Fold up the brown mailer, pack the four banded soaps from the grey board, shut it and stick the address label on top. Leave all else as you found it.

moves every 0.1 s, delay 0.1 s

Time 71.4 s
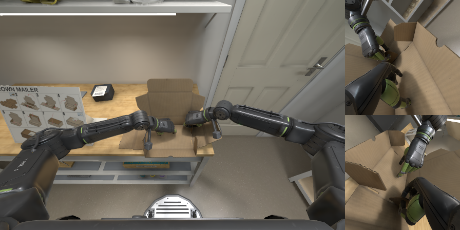C548 R525629345500596527401496514000t515536606i520549607m506547561r490542556l478541551e610571289 L492636337495596527402500481044t510494624i514414625m506456573r490459565l479461558e402584292 E500548

R501510497
R501511497
R501511497
R501512497
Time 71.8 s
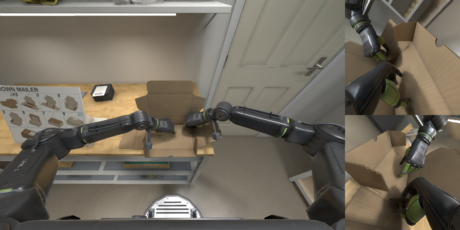C548 R525630344500596528401496514000t514535606i520549607m507546561r490542556l478541551e610572289 L492636337495596528402500481043t510493624i514414625m506456573r490459565l479461558e402584293 E500548

R502512498 L495519500
R502512499t507514492m500499502
hold
R502512500
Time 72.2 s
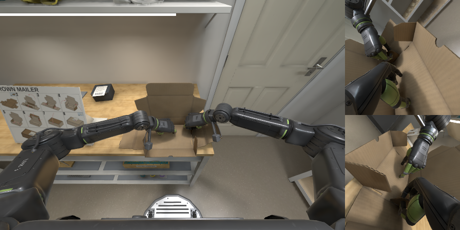C548 R525631344500596528401496514000t514535606i520548606m507546560r490542556l478541551e611572289 L492636338495596528402500481043t510493624i513414625m506456573r490459565l479461558e402584293 E500548

hold
Rt505514492i502491494
hold
L499500502499500500500
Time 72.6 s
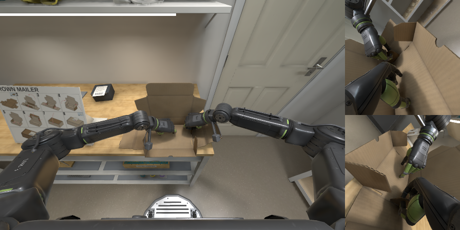C548 R525631344500596528401496514000t514535606i520549606m507546560r490542556l478541551e611572289 L492636338495596528402500481043t510493624i513414625m506456573r490459565l479461558e402584293 E500548

R502513501 L497498501498500500500
R502514500 L497495500497500498500l500500501
R503514500 L496487499t501502499i501498500m500500502r500501501
R503513500 L499476499
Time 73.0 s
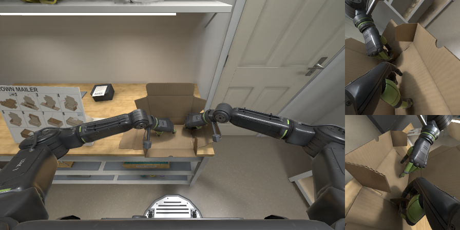C548 R525631343500596528401496514000t514535606i520548606m507546560r490542556l478541551e611572288 L491634336495597525402500480048t515496625i515411625m506456573r490459565l478461559e401583292 E500548

L500473500499501500500t500501500
L499472499499501499500
L492464493502504494500
L482459485504508490500
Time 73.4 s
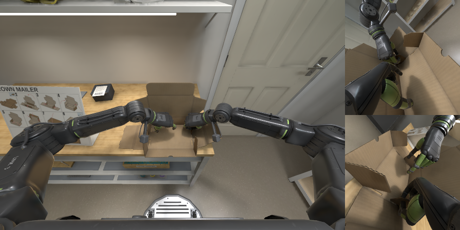C548 R525631343500596528401496514000t514535606i520548606m507546560r490542556l478541551e611572288 L490622335497597524402502482050t515497624i515409625m506456574r490460566l478461559e400579293 E500548

L474462479505510488500
L471472475505509488500
L467485469504508489500
L463494465503508490500
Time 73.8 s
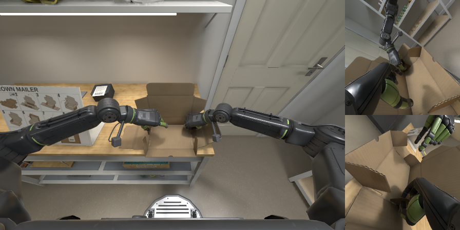C548 R525631343500596528401496514000t514535606i520548606m507546560r490542556l478541551e611572288 L480608326517593531402520496050t515497625i515409625m506456574r490460566l478461559e385572280 E500548

L461499463502508490500
L464501466502507491500
L478501480501504494500
L493501494
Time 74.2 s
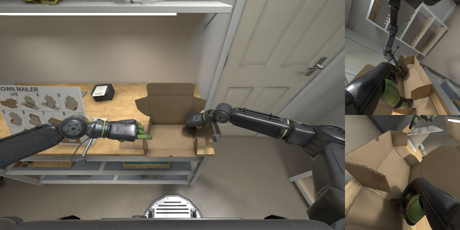C548 R525631344501596528401496514000t514535606i520548606m507546560r490542556l478541551e611572289 L466607311533589532406533507050t515497625i515409625m506456574r490460566l478461559e371565255 E500548

L500501501
hold
hold
Lt515491501i500491499m500500505r500500502
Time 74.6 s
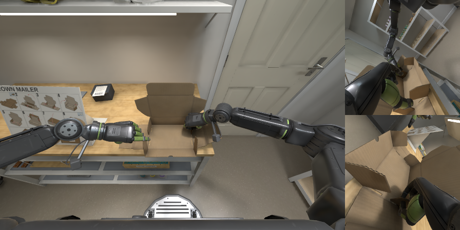C548 R525631343500596528401496514000t514535606i520548606m507546560r490542556l478541551e611572288 L465607310534588532406534507050t515497625i515409625m506456574r490460566l478461559e370563252 E500548

Lt544467494i503476494m499489532r499500516l501502505
Lt555442478i508459481m497446550r496474548l497493529
Lt537426460i509461476m498403528r493423546l487458544
Lt498429455i508476482m500404493r493403515l478424524
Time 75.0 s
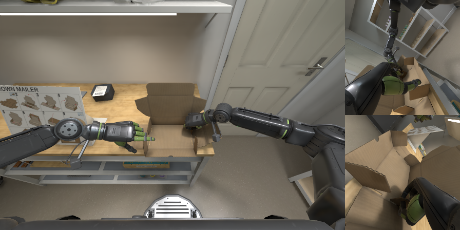C548 R525631343500596528401496514000t514535606i520548606m507546560r490542556l478541551e611572288 L465607310534589531406534507040t568455613i521376614m504426622r488450603l481459579e370563252 E500548

Lt484455470i504490491r496427487l485426496
Li502494494r499469483l496460485
Lt491493496m500497496r500490491l501490492
L501504501t495498500m500497496r500494493l500495495
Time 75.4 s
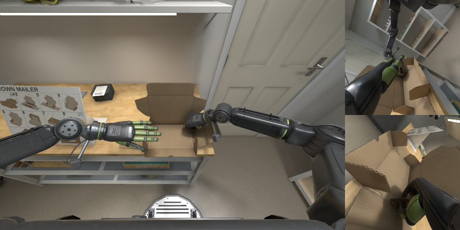C548 R525631343500596528401496514000t514535606i520548606m507546560r490542556l478541551e611572288 L465607310534589531406534507031t559398575i526358598m505348604r482361603l460382590e370563252 E500548

R503514500 L502522501501500500500t497499500m500498497r500495495l500495495
L504541501m500499499
L504547504501499500500m500501501e506517508
L503543510502499500500
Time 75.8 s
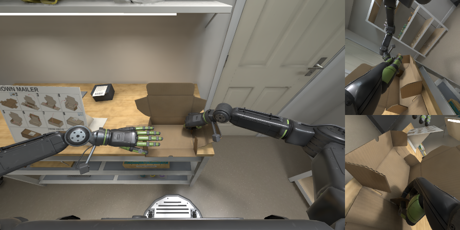C548 R525631344500596528401496514000t514535606i520548606m507546560r490542556l478541551e611572289 L466618310535588532406534508031t555396575i527356597m505346601r482355597l460377585e371567253 E500548

L502535518
L502528523500500501500
L501515525498500501500
L500505522495500500500
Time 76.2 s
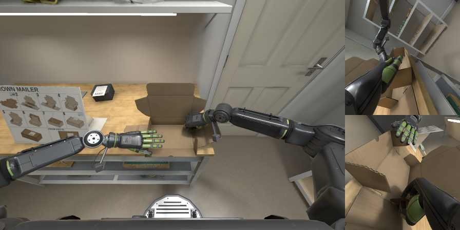C548 R525631344500596528401496514000t514535606i520548606m507546560r490542556l478541551e611572288 L467632318534588533406533508030t556396575i527356597m505347602r482355597l460377585e374575258 E500548

L500500519490500499500
L500501517487500500500t499499500
L501502515485500500500
L501503513486499500500
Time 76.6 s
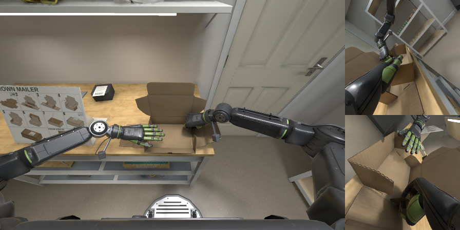C548 R525631344500596528401496514000t514535606i520548606m507546560r490542556l478541551e611572289 L466633324535592520406535503030t556396574i527356597m505347602r482355597l460377585e378579265 E500548

L501502508491499500500
L501501503497500500500
hold
hold
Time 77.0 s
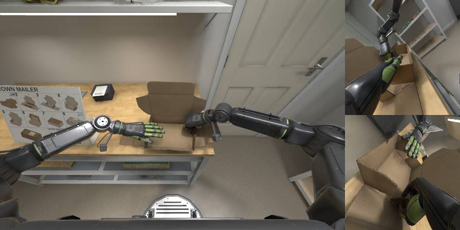C548 R525631344500596528401496514000t514535606i520549606m507546560r490542556l478541551e611572288 L466634326535593510407536499030t556396574i527356597m505347602r482355597l460377585e381581269 E500548

L501501501
L501504502498500500500
L501508504496500500500
L501511505493500500500
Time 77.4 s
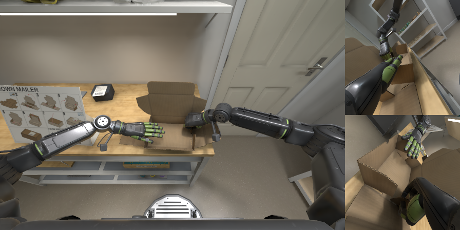C548 R525631344500596528401496514000t514535606i520549606m507546560r490542556l478541551e611572289 L466634327536593508407536498029t556396573i527356597m505347602r482355597l460377585e382581269 E500548

L502514506491500500500t499501502
L502516506491500501500
L502517505491500501500t499502504
L501517503492500501500
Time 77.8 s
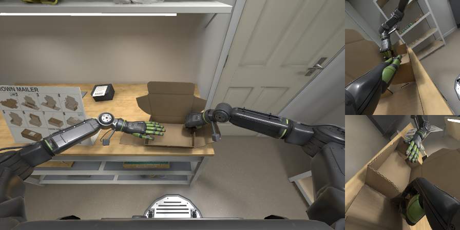C548 R525631344500596528401496514000t514535606i520549606m507546560r490542556l478541551e611572289 L467636329537593497407536493028t555394572i527356597m505347602r482355597l460377585e385583274 E500548

L501517502493500501500
L502517501494501501500t501503505
L503517500496501501500
L503516499t502504506
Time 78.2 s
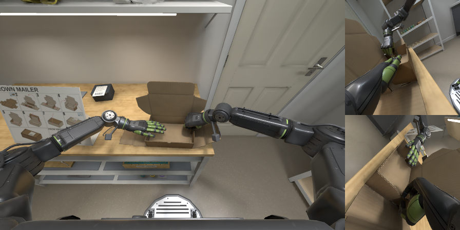C548 R525631344500596528401496514000t514535606i520549606m507546560r490542556l478541551e611572289 L468638331538591486408537489028t553394572i527356597m505347602r482355597l460377585e388585277 E500548

L502516498t501504505
L502516497t502504505
L501517496
L500516496500501502500t506505505
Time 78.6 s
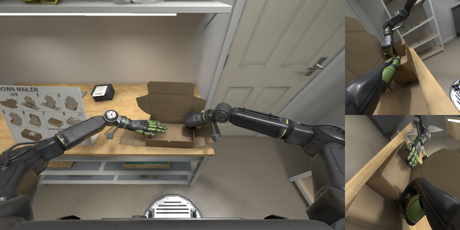C548 R525631344500596528401496514000t514535606i520549606m507546560r490542556l478541551e611572289 L469638332538591486408537489028t551394574i527356597m505347602r482355597l460377585e390586279 E500548

Lt506505505
L500516495t507506505
hold
Ll499501500
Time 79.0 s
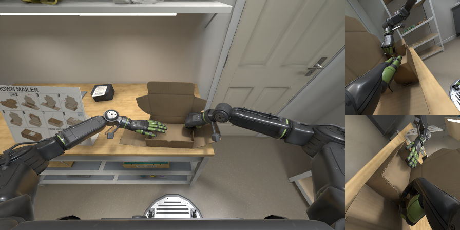C548 R525631344500596528401496514000t514535606i520549606m507546560r490542556l478541551e611572289 L469638332538591486408536488029t553395575i527356597m505347602r482355597l460377585e390586279 E500548

L499517495t507505504
L499518495l499500499
L499518496t506505504l500500499
L499518497t506506505l500499499
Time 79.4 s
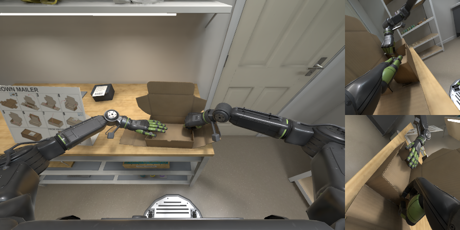C548 R525631344500596528401496514000t514535606i520549606m507546560r490542556l478541551e611572289 L469639332538591485408536488029t555396574i527356597m505347602r482355597l460377584e390586279 E500548

Ll500499499
L498518497t506506504l499499498
Ll499500500
Lt505505504
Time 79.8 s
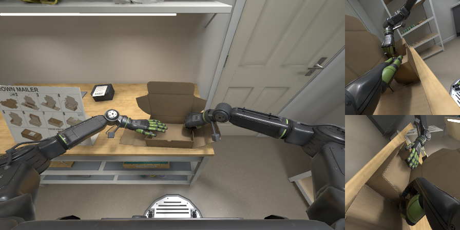C548 R525631344500596528401496514000t514535606i520549606m507546560r490542556l478541551e611572289 L469639333538591486408536488030t556396574i527356597m505347602r482355597l460376582e391586280 E500548

Lt504504504l500502502
Ll500502502
Lt503504505l500502502
Lt504505505l500502503
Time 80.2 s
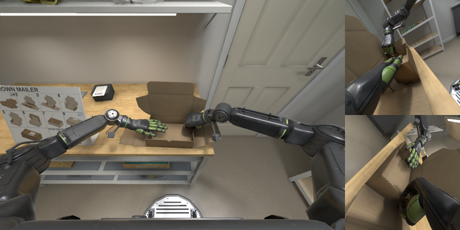C548 R525631344500596528401496514000t514535606i520549606m507546560r490542556l478541551e611572289 L469639333538592486407536489030t556397574i527356597m505347602r482355597l460377584e391586280 E500548

hold
L498518495t504504504l500502503
L498518496t504504504l500502503
L498518498
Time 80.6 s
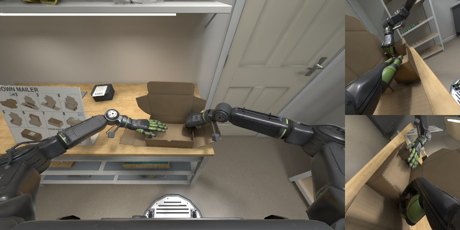C548 R525631344500596528401496514000t514535606i520549606m507546560r490542556l478541551e611572289 L469639333538592486407536489030t557397574i527356597m505347602r482355597l460378586e391586280 E500548

L498519499l499500501
Ll499499499
L498518498t501503504l499500500
R503515498 Lt500503504
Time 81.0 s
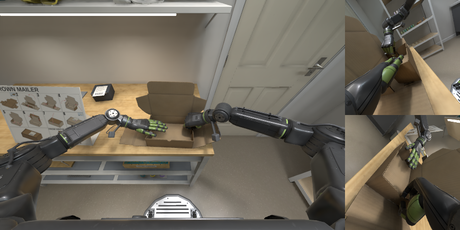C548 R525631344500596528401496514000t514535606i520549606m507546560r490542556l478541551e610572289 L469639334537592487407536490031t559397574i527356597m505347602r482355597l461378586e391587281 E500548

Lt499502504l499499499
hold
hold
R502504500499500500500t503507496i501495497m500500502 Lt498502504l499499499
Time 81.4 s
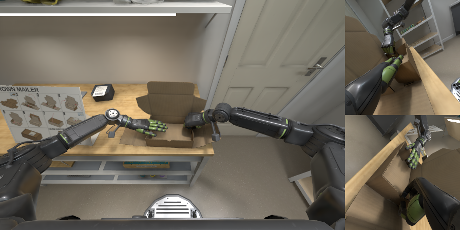C548 R525631344500596528401496514000t514535606i520549606m507546560r490542556l478541551e610572289 L469639334537592487407536490031t558397574i527356597m505347602r482355597l460377586e391587281 E500548

R503507498498500500500t500501500i500499500m500500501 Ll499499499
R503505498t500497500i500502500 Lt497502505l499499499
R502501498t500495500i499504500 Lt498502505l499500499
R501496499t501490499i498516500m500500502r500499502l500499501 Ll499500499
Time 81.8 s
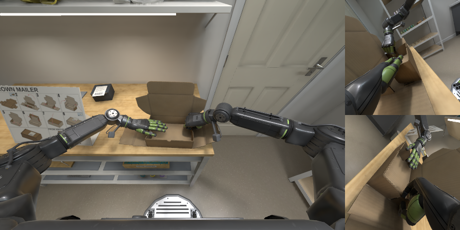C548 R525631343500596527401497514000t514533607i520550607m507547560r490542556l478541551e611572288 L469639334537592487407536490030t557397574i527356597m505347602r482355597l460376584e391586280 E500548

R500490501t500482503i496525501m500498507r500497503l501497503 Lt497502505l499500499
R500482501t501487502i497522500m500497509r500498506l501498505 Ll499500498
R499476501t500493500i498513500m499499506
R499472501499500500500m499500506r500500503l500500502 Lt495501505l500499497
